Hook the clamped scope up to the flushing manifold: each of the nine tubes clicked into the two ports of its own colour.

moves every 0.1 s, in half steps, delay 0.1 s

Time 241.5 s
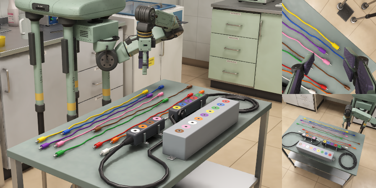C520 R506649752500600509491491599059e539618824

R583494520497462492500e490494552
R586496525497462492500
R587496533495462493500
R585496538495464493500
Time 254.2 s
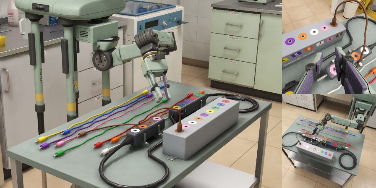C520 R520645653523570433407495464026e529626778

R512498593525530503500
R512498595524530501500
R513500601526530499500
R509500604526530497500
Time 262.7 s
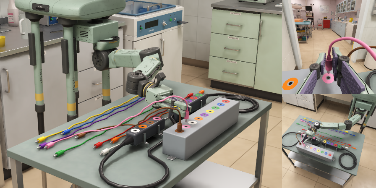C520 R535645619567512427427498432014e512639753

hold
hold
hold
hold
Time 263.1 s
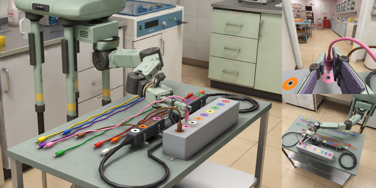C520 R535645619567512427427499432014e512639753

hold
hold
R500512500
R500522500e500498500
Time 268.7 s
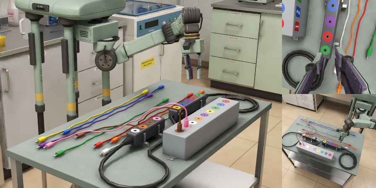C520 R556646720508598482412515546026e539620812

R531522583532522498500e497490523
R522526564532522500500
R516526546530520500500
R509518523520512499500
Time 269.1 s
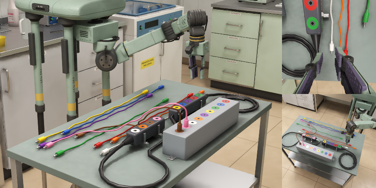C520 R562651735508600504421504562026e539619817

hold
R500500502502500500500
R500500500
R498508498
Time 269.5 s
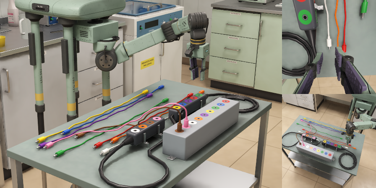C520 R563653737508599509423500564026e539619816

R491544489500492500500
R485584480500486500500
R490594483
R495584495500496500500
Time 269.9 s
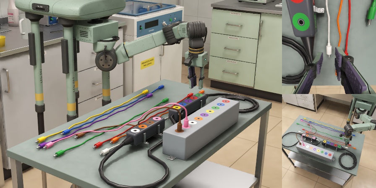C520 R561664734508599510420500560026e541622815

R498562500
R500544500
R500528500
R500516500
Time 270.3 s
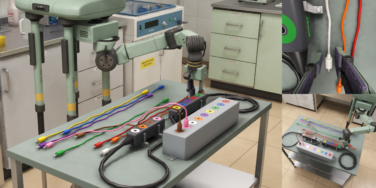C520 R561677734508599510419500559026e543629816

hold
hold
R500506500500500500474
hold
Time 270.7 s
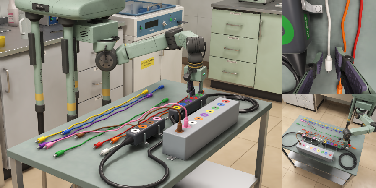C520 R560677734507599510419500559026e543630817

hold
hold
hold
hold
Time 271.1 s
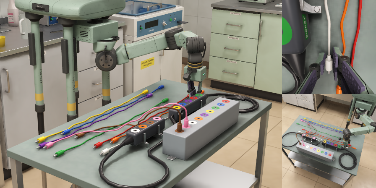C520 R560677734507599510419500559015e543630817

hold
hold
hold
hold
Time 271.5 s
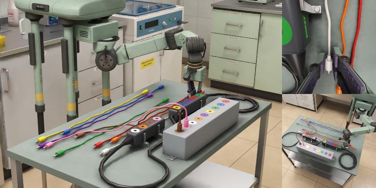C520 R560677734507599510419500559014e543630817

R504484499
R504460498
R497434488488492500500
R491422473476482501500
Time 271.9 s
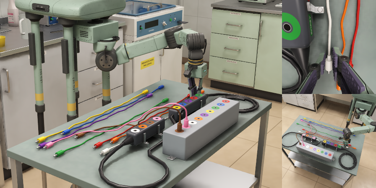C520 R561672734507599509419501558014e543628816

R486422455472478502500
R480430438472478502500
R478438424472476500500
R476446418472476500500
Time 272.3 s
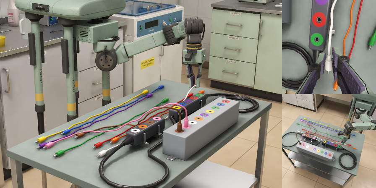C520 R557656723507599490411510543014e541623815

R475454410472476500500
R474458405472476500500e494502450
R476464406474476499500e495514448
R478470404472474500500e492508451
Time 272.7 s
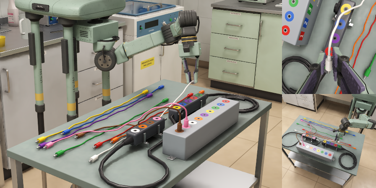C520 R552646704510595472404517524014e539621806

R478474406471474498500e488502455
R480478406471476496500e491516447
R482482407473476495500e489520447
R485486409471476496500
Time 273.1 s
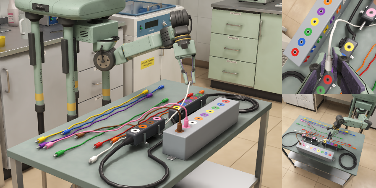C520 R547641684518588456402521502014e536623795

R483486409471476496500
R485490413471476494500
R489494417471476494500
R490496421469478492500
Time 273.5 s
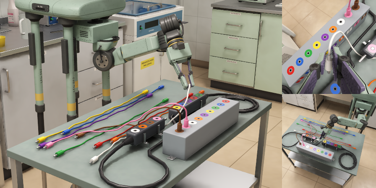C520 R543638665529577444404522480014e532624784

R492498424469480492500
R493500428471480492500
R494504434471480492500
R496506438468480490500
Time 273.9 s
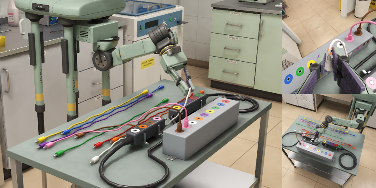C520 R541637649542562434410520461014e528625776

R499510444468480490500
R499512448468482490500
R500514454468482490500
R501514460468484490500
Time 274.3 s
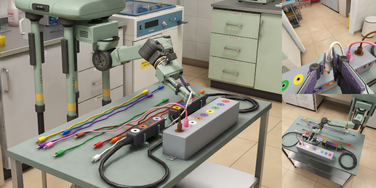C520 R541639637555543429417514445014e524628769

R502518466466484490500
R504518471467484492500e487526473
R505522477467486492500e489528477
R506520485469488492500e489522479
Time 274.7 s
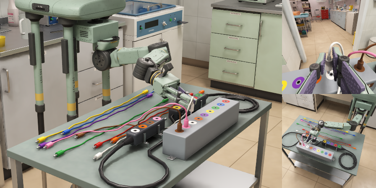C520 R541643630566522428425505434014e521634763

R505516493479492497500
R502504498
hold
hold
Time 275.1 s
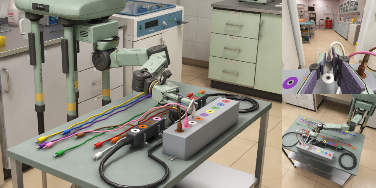C520 R542645628569512429429498430014e520638760

R500500500
hold
hold
R500510500
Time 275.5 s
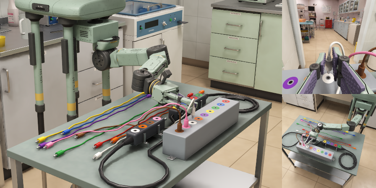C520 R542645628569512429429498430014e520638760

R500520500502500502500e498496498
R502524500e496488501
R500518500e496488501
R500522500
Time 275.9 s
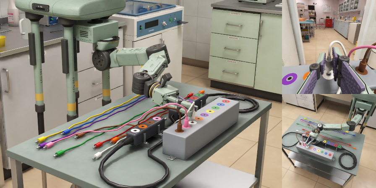C520 R542649628569513429429498430014e519637760

R500530500
R502536500502500504500
R502542498507500505500
R502548498
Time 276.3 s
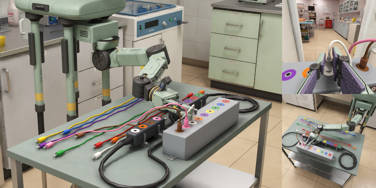C520 R542651628569512429428497430014e519638760

R504558498509500507500
R504550498
R504550498
hold
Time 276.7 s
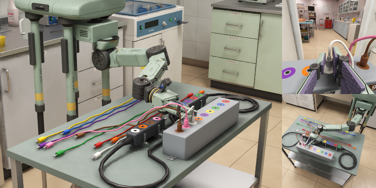C520 R542653628569511429428498430014e520639759

hold
hold
R502522498506500503500
R500498500502500502500
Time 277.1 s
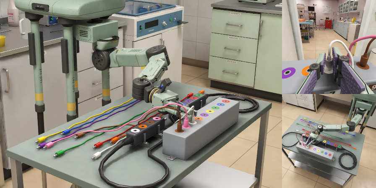C520 R542653628569511429428498430014e520639759

R500492500502500500500
R500492500500500500512
hold
hold
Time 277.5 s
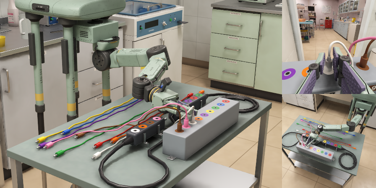C520 R542652628569511429428498430019e520639760

hold
hold
hold
R488498514
R475496527502500500500
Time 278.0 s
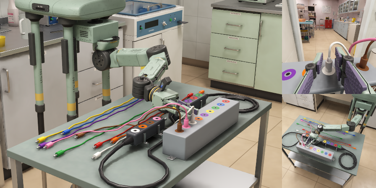C520 R542652628569512429428498430026e520638760

R469486540512508502500e521460538
R468480550525516505500
R474476564531520506500
R480482569533522508500e536458574
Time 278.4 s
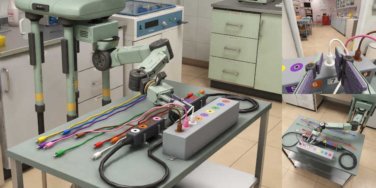C520 R536649636565519426424503435026e524631768

R491484574533522508500e542484577
R498484579533522506500e544500577
R507488584533522504500e542510575
R511490589533522504500e538512576
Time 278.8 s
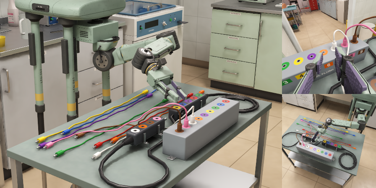C520 R533646652551539424415513449026e533626784

R517492591533522504500
R522492592533522504500
R526494595533524504500
R528496595533524504500
